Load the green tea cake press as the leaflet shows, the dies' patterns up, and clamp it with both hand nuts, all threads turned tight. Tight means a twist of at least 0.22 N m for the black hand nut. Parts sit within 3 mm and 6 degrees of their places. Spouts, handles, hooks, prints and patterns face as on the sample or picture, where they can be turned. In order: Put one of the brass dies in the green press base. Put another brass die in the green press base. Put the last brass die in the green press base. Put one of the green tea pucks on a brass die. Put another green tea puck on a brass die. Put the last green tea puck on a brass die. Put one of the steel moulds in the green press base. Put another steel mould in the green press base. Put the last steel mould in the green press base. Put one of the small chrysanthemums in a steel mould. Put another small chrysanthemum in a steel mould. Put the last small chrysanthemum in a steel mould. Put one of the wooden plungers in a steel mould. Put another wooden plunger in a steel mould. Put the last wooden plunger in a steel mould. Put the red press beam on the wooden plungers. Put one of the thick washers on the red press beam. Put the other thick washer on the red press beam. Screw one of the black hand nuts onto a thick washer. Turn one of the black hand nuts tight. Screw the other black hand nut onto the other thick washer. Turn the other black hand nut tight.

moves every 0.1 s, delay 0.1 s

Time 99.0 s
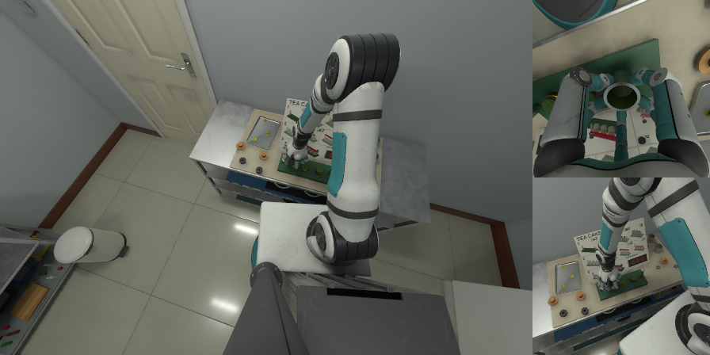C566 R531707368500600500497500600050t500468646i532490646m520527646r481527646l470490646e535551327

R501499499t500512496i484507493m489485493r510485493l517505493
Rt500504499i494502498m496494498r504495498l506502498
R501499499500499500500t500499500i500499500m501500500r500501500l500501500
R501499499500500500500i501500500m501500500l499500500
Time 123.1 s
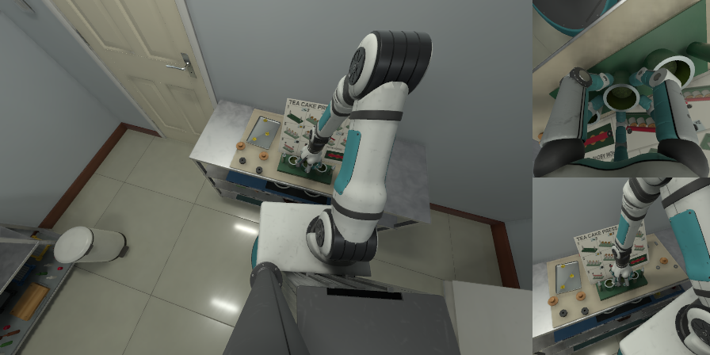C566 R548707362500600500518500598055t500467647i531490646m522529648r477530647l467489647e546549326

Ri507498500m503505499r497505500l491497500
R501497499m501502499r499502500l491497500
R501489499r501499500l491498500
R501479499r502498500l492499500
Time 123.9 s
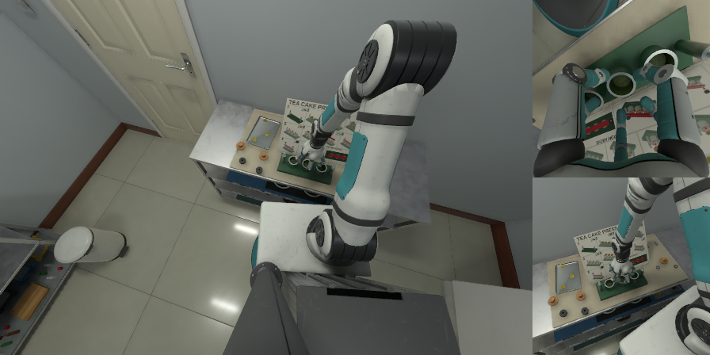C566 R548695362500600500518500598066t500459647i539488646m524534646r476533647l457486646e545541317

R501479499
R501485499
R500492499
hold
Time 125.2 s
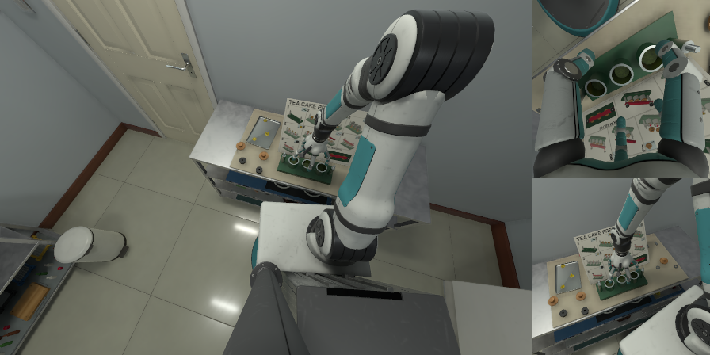C566 R548685362500600500518500598145t500419649i594469643m547565649r453565649l405469643e545536309

Ri512496491l488496491
Ri509497493l491497493
Rt500499500
R500498499500499500500t500506500m499499500r501499500
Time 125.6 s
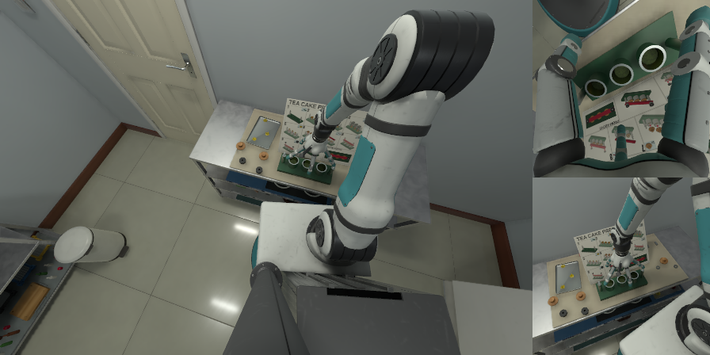C566 R548685362500600500518500598158t500409646i611464631m552572647r447573647l388464631e545536309

R497489501500495500500t500510501m497496500r503496500
R492480504501491500500t500512500m495493500r505493500
R486478506501490501500t500510500m494492500r506492500
R482482508500490501500t500507500m494492500r506492500
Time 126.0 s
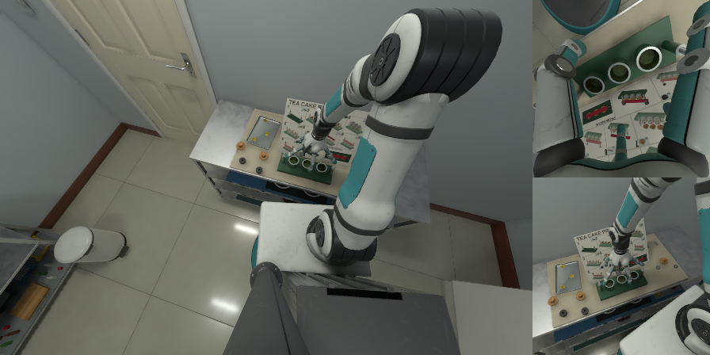C566 R545680364500600501509499600147t500421647i613463629m548566647r451567647l388464630e543533305

R479487510499489500500t500505500m494492500r506491500
R477490512500489500500t500504500m494491500r506491500
R476492511500490500500t500505500m494491500r507491500
R476494511500490500500t500506500m494491500r507491500
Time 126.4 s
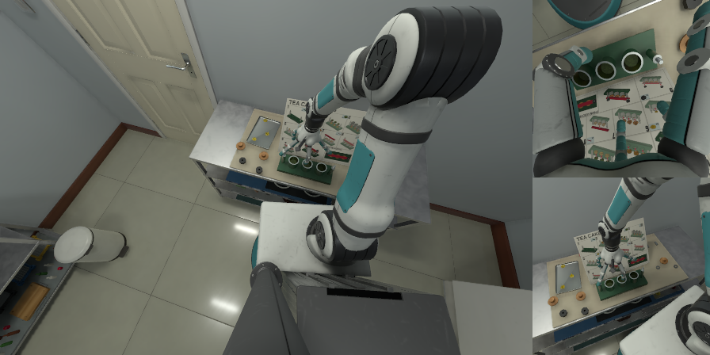C566 R537675368500600500495500600128t500427647i613463629m542558647r458558647l388464630e540533304

R476496511500489500500t500507500m494491500r507491500
R476498511500489501500t500507500m493491500r507491500
R475499511500490501500t500508500m493491500r507491500
R475499510500490500500t500508500m493491500r507491500
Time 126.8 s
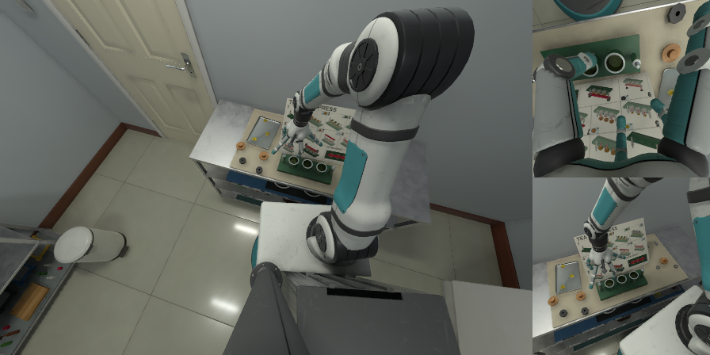C566 R525674374500600500477500597102t500436647i613463629m534546647r467546647l388464630e535535307

R475500510501490500500t500508500m493491499r507490499
R476500511501490501500t500508500m493491495r507490495
R476501511500489501500t500509499m493490491r507490490
R475501511500489500500t500510499m494491489r506491488
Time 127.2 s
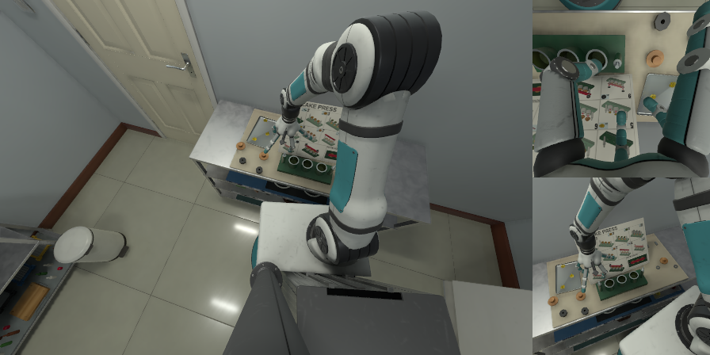C566 R515674378500600500465500594080t500445647i613463629m526536646r474536646l388464630e531537310

R475502511500490500500t500511497m494492490r506492490
R476502511500490501500t500511494m494492494r506492495
R476503511500489501500t500511491m497497497r503496498
R476503512501489500500t500510489m498497499r502497499
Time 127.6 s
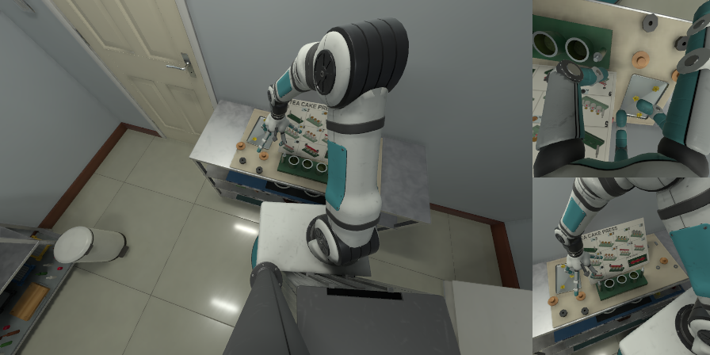C566 R504675383500600499450501587053t500458644i613463629m518525634r482525633l388464630e526541314

R477504513501490500500t500510492m498497500r501498500
R478505513500490501500t500507497m500499500r500499500
R478506514500490501500t500499502i498501502m498497498r502497498l501500500
R479507515501490500500t500495502i500500499m499499500r501499500l499500499
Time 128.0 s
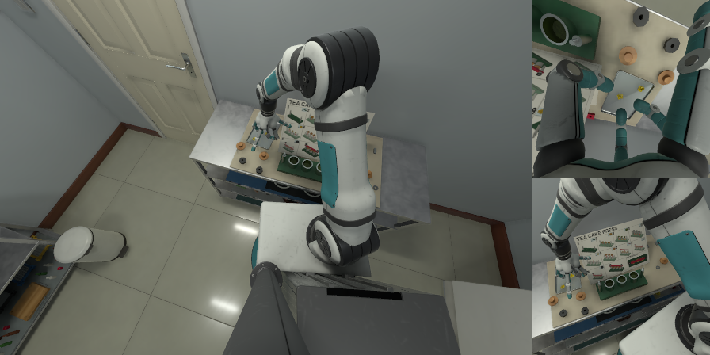C566 R494677389500600500437500578040t500471633i613463629m516522633r484522633l388464630e521546319

R481509515501489500500t500499498i500500499
R482510516500489501500t500504497i501499499l497499497
R484511518500490501500t500505498
R486513519500490500500
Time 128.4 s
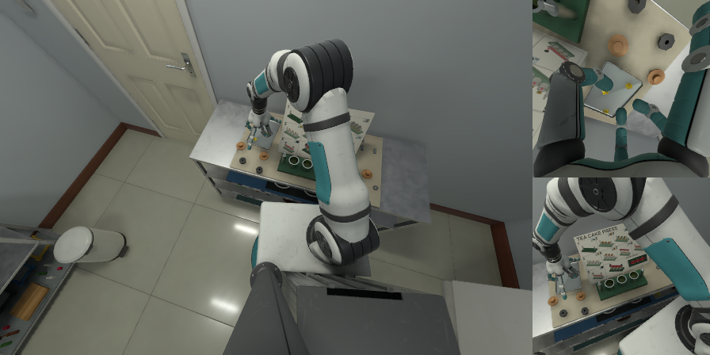C566 R485682396500600500426500567039t500469633i612463629m515521633r485521633l390464632e516553324

R489515519501489500500t500503500l496499496
R491516518501489500500
R493517517501490500500
R493519517500490501500
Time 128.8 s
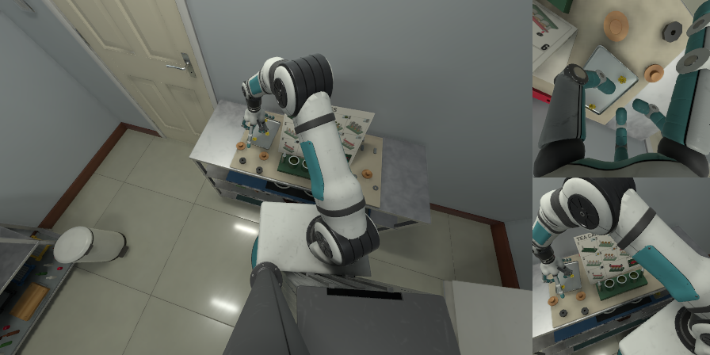C566 R479688404500600500416500554036t500474633i613463629m515521633r485521633l389464631e512563330

R494521516500490501500
R495522512501490500500
R497519507501491500500
R499515503501493500500
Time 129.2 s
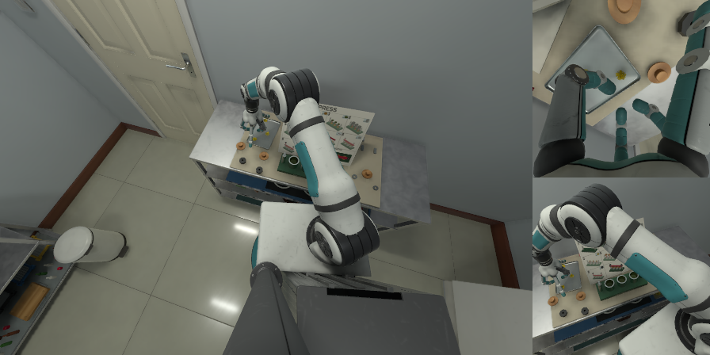C566 R476699412500600500408500539036t500474633i613463629m515521633r485521633l389464631e509576336

R501508501
hold
R500500499500500501500
hold
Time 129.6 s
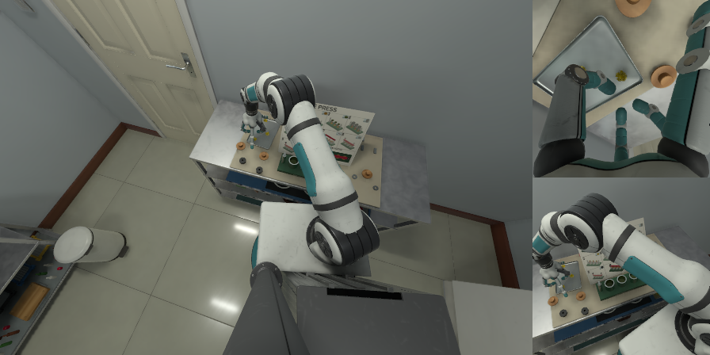C566 R476702413500600500406500535036t500474633i613463629m515521633r485521633l389464631e509578337

R501499499500500500500
hold
hold
hold
R501499499500518500500t500498500m501502500r499502500
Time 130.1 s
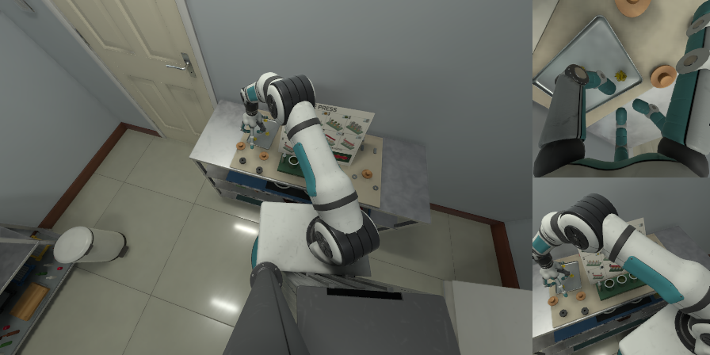C566 R476702413500600500406500535036t500474633i613463629m515521633r485521633l389464631e509578337

R501499499500536500500
R501499499500543500500
R501498499500543500500r499501500
R501498499500543500500
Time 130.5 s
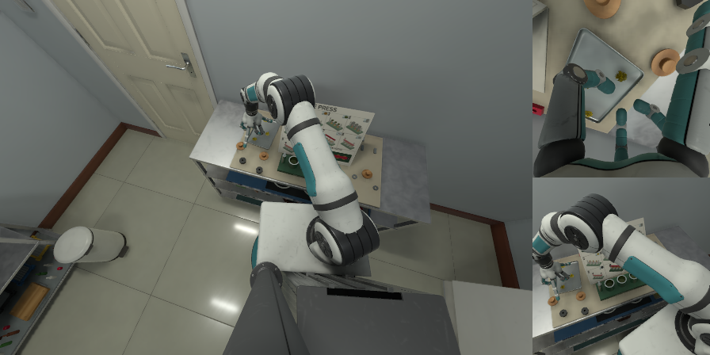C566 R476702413500600500434500575039t500472633i613463629m516523633r484522633l389464631e509579337

R501499499500543500500
R501499499500543501500
R501499499500543501500
R501498499500543500500
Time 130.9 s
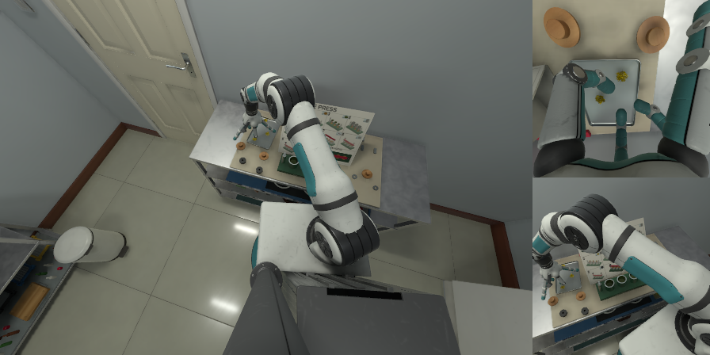C566 R476702413500600500485500599040t500472633i613463629m516523633r484523633l389464631e509579337

R501499499500543500500
R501499499500543500500
R501499499500541500500
R501501499500530500500
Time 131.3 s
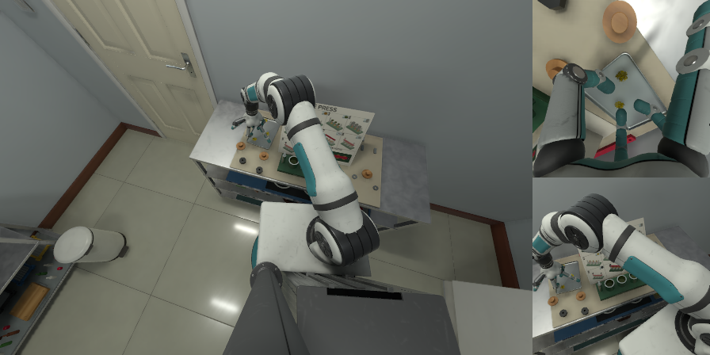C566 R476702413500600500554500584040t500472633i613463629m516523633r484523633l389464631e509579338

R500503499501518500500
R501505499501514500500
R501507500500515500500
R501510500500516500500
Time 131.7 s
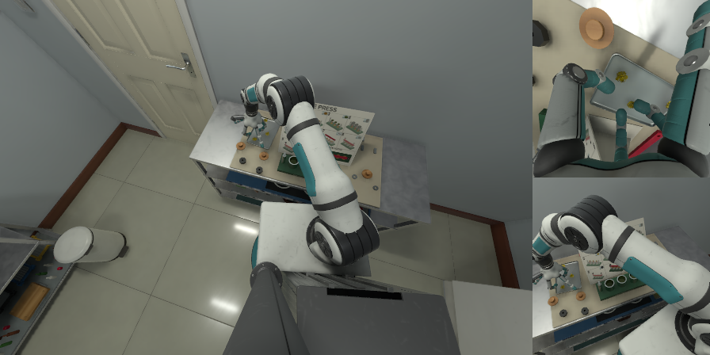C566 R476705413500600500576500565040t500472633i613463629m516523633r484523633l389464631e509580338

R500512500500516500500
R500517500500516500500
R501521500500514500500
R501525499500508500500
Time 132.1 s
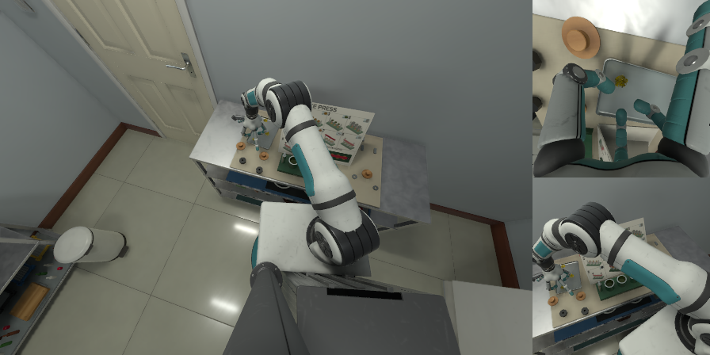C566 R475711413500600500590500544040t500472633i613463629m516523633r484523633l389464631e508587340

R501525499
R501520499501500501500
R501512499
R501505499
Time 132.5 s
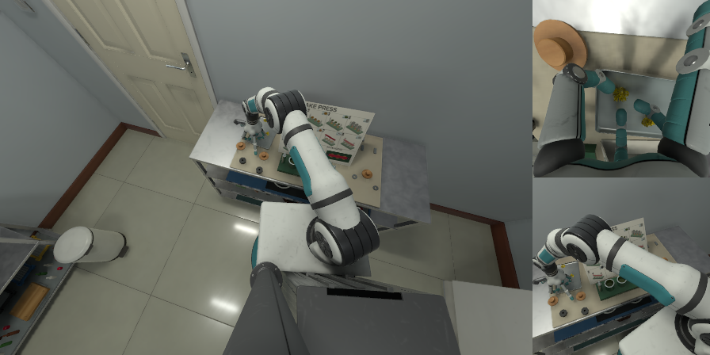C566 R476721413500600500592500540040t500472633i613463629m516523633r484523633l389464631e508593341

hold
hold
Rt500502500m499498500r501498500l498499498
Rt500506500m497495500r503496500
Rt500509500m495493500r505493500
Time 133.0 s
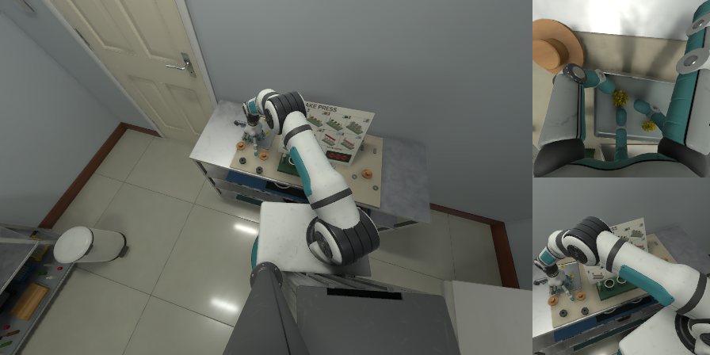C566 R475722413500600500591500540038t500473633i613463629m516522633r484522633l389464631e508593342

Rt500504500m497495500r503496500
Rt500504500m497495500r503496500
Rt500500499m499499499r501499499
Rt500501499i498501502m499499499r501498499l501500501
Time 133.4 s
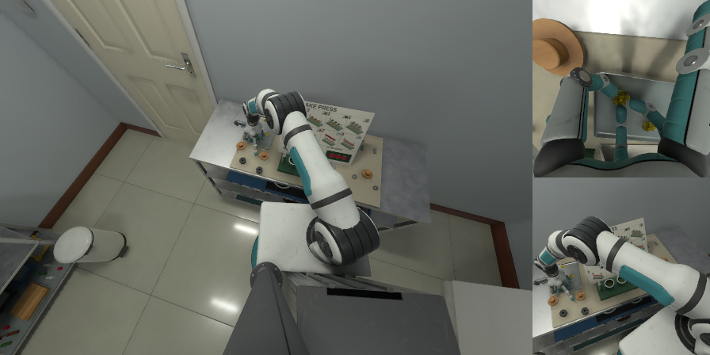C566 R475722413500600500591500540025t500480633i613463629m512516633r488517633l388464630e508593342

Rt500501499i497501503m499499499r501498499l502500501
R501499499500499500500l502500502
Ri498501502
R501499499500500500500l503501503
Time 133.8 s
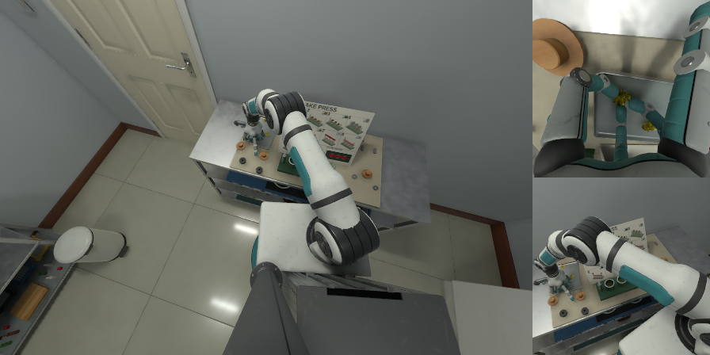C566 R475722413500600500591500541023t500480632i611464631m511515632r488516632l390464632e507593342

Ri499501501l502501502
Rl501501501
hold
hold
Ri499500501
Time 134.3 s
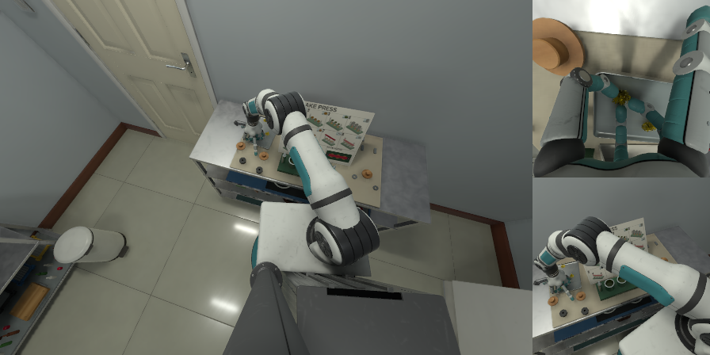C566 R476722413500600500591500541023t500480632i609465633m511515632r488516632l393466635e507594342

Rl498499498
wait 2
R501498499i500500499
R501497499
R500496499
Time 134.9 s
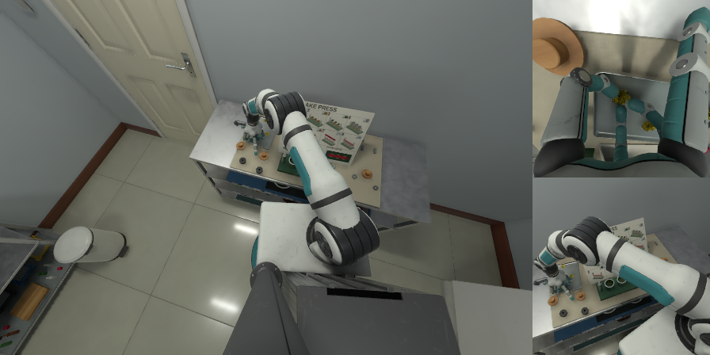C566 R476722413500600500591500541022t500480632i607465634m511515632r488516632l394466635e508593342

R500495499t500501500
R501493499
R501491499
R501489499
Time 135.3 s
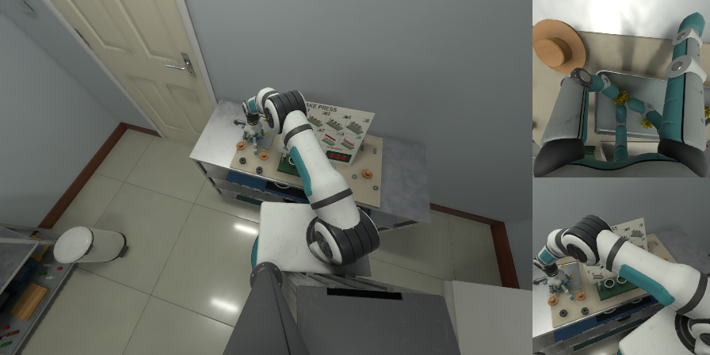C566 R475720413500600500591500541022t500481632i604466637m511515632r488516632l394466635e508591341

R501486498500499500500
R504478496
R509471492500498500500
R519466486500497500500
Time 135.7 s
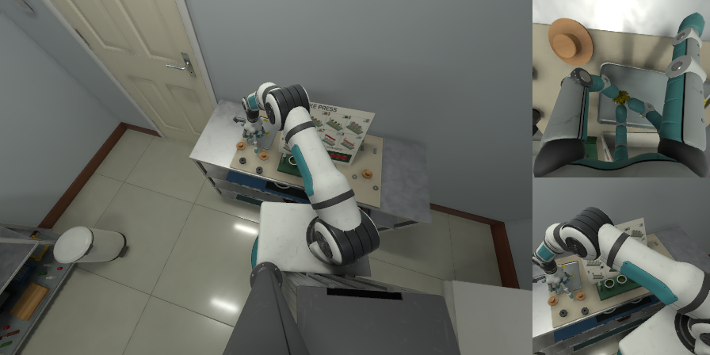C566 R476713412500600500591500542022t500481632i604466637m511515632r488516632l394465635e508587340

R527464478500496500500
R533466474500496500500
R536469471499496500500
R537471470499496500500
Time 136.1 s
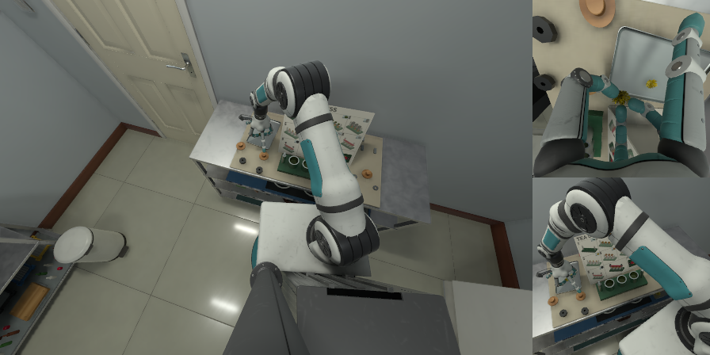C566 R488699403500600501588500547022t500481632i604466637m511515632r488516632l394465635e514568334

R538473470500496500500
R539476468500496499500
R539478467499496499500
R539481466499496500500
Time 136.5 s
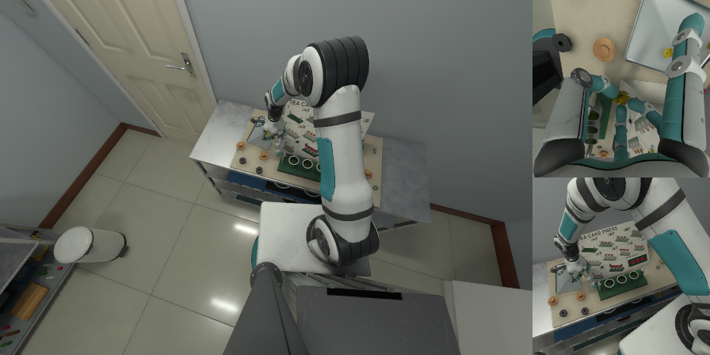C566 R506687389500600501585500553022t500481632i604466637m511515632r488516632l394465635e525548322

R540485466499496500500
R540492465500496499500
R538500465500496499500
R532509470499497500500
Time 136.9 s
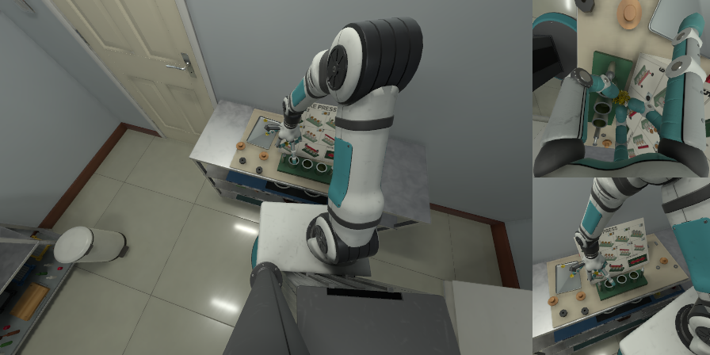C566 R523683374500600501581500558022t500481632i604466637m511515632r488516632l394465635e533539313

R525517477499497500500
R515519486
R507516493r501500500
R503509497500499500500
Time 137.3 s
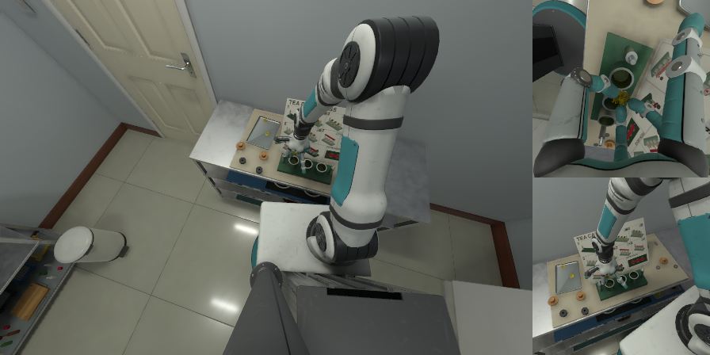C566 R529690368499600500580501561022t500481632i604466637m511515632r488516632l394465635e536540315

Rt500501499
hold
R501499499r500499499
hold
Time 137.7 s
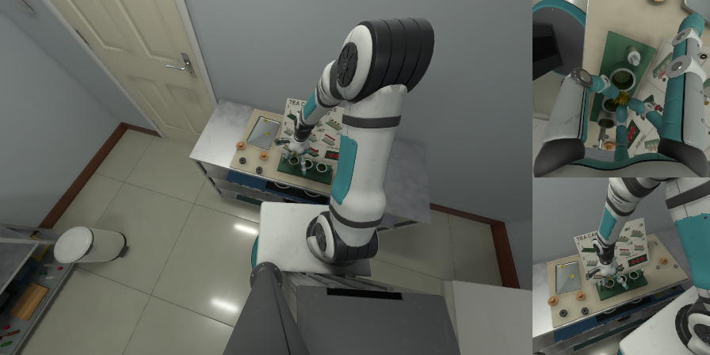C566 R530692368499600500579501561022t500481632i604466637m511515632r489516633l394465635e536541316

hold
R501512499
R501524499t500501500
R501528500
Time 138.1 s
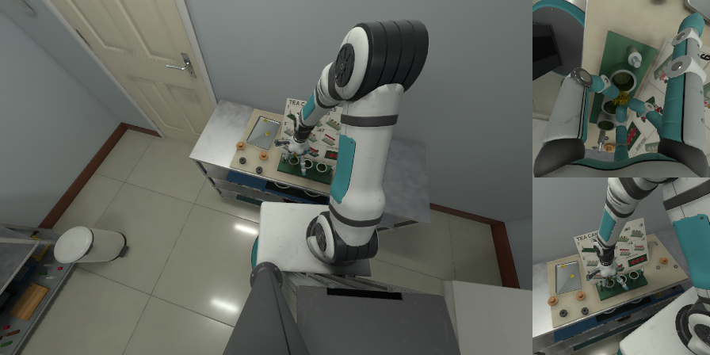C566 R530695368499600500579501561022t500481632i604466637m511515632r489516632l394465635e536542318

R501525499
R502519498
R501512499501500499500
R501505499
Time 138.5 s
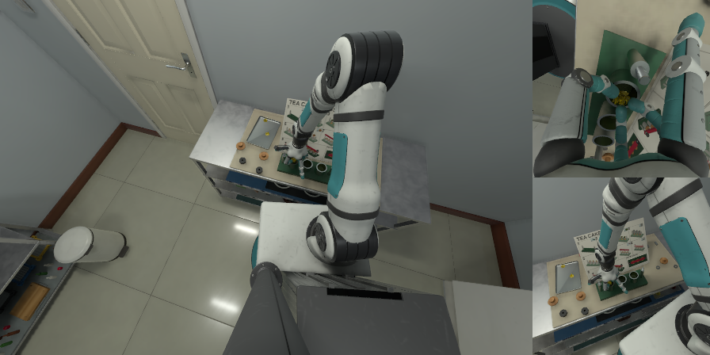C566 R530705367500600500579501561022t500481632i604466637m511515632r489516632l394465635e535549325

hold
hold
Ri504499497r500499500l498499498
R501499499500499501500i501500499r500499500l499500499
R501499499500500501500t500499500i500500501m500501500r500501500l499500500
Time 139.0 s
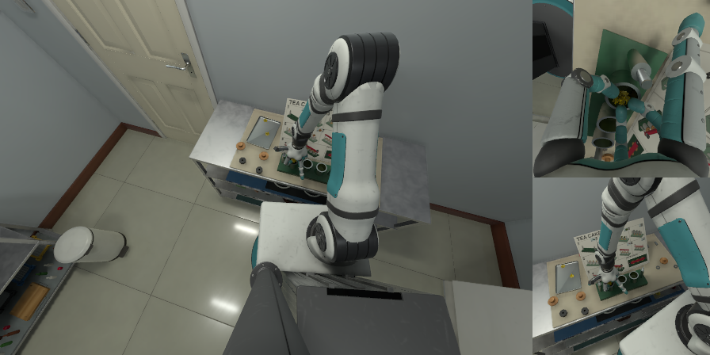C566 R530706367500600500579500561022t500481632i605466636m511515632r489516632l394466635e535550326

R501499499500501500500m501501500r500501500l499500499
Rt500498500r499501500
R500500499500499500500t500496500i502499498m503503500r498503500l497499497
Rt500495500i506498495m503504500r497504500l495498496
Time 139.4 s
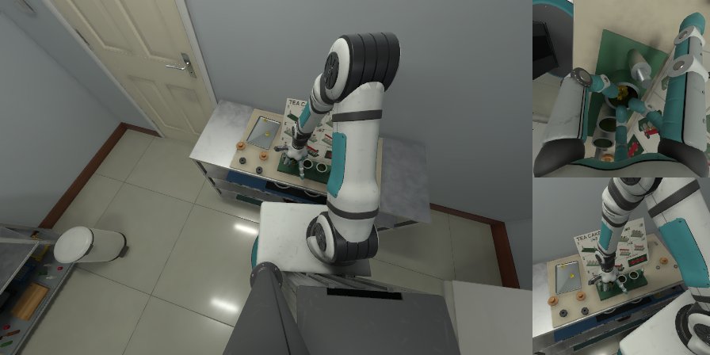C566 R530706367500600500579500561024t500480632i604466637m511516632r488517632l394466635e535550326

R501497500500501500500i504498496l495498495
R501485500i504499497l496499496
R502472500i505498495
R502464499i505498495l496499496
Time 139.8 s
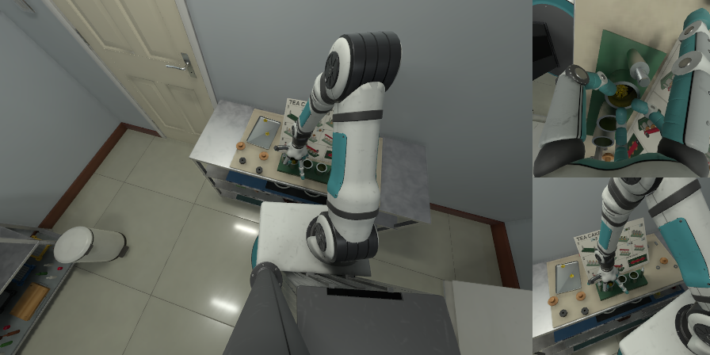C566 R530704368500600500579500561033t500475632i607465634m514519632r486520632l391464632e535549325

R502464499i504499496l496499496
R501471500l494498494
R501480500l496499496
R501489500
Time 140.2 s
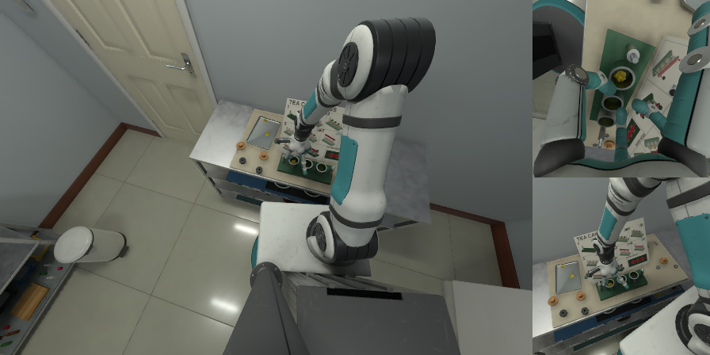C566 R530690368500600500579500561034t500475632i612463629m514520632r485520633l391465633e536540315

Rl496498496
Rl496498496
R501499499
hold
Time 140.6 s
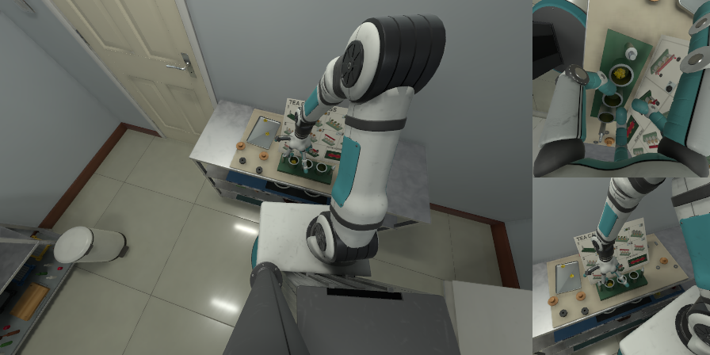C566 R530687368500600500579500561034t500475632i612464629m514520632r485520633l389464631e537539313

hold
R497487503500496500500t500498500m501502500r499501500
R492474508500492500500t500497500m502503500r498502500
R483470519501489500500
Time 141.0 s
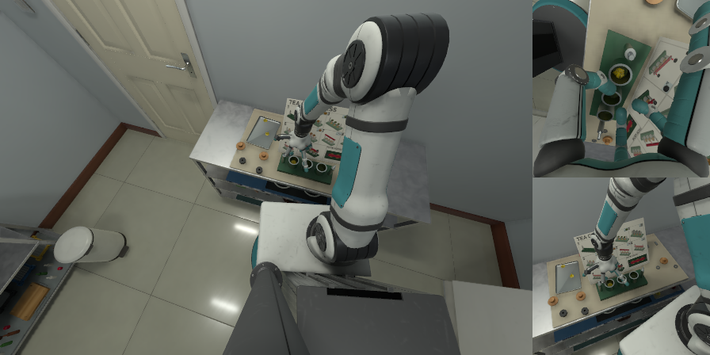C566 R529684369500600500577500564035t500474632i612464629m515520632r485521633l389464631e536538312

R474475528500487500500
R468481535500485500500
R466486537500485501500
R465491538500485501500
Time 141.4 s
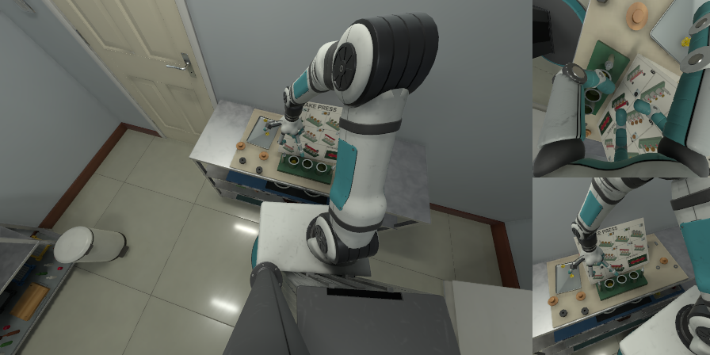C566 R516674384500600500560500580040t500472632i612464629m516523632r484522633l389464631e531539313

R465493538500485500500
R465495539500485500500
R466497539501486501500
R467500540501486501500
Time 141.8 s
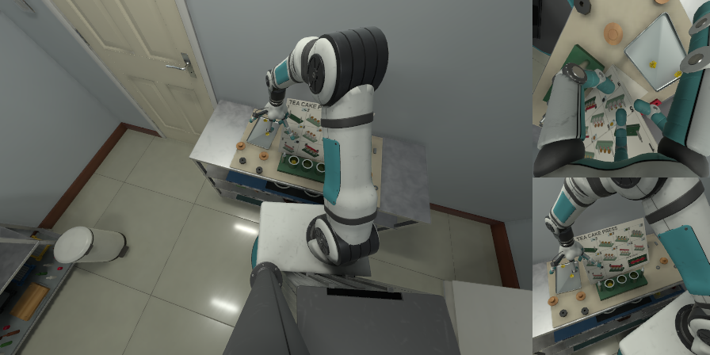C566 R502672399501600499544500590040t500472632i612464629m516523632r484522633l389464631e526546320

R467501541501485500500
R469505542501485500500
R472509542501486501500
R479514540500486501500
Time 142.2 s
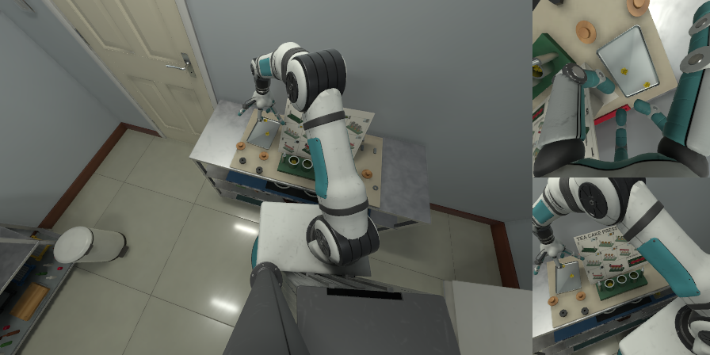C566 R488674417501600500523500597040t500472632i612464629m516523632r484522633l389464631e519560331

R484519538501487500500
R493527534501487500500
R501536529501486501500
R513536511501486501500
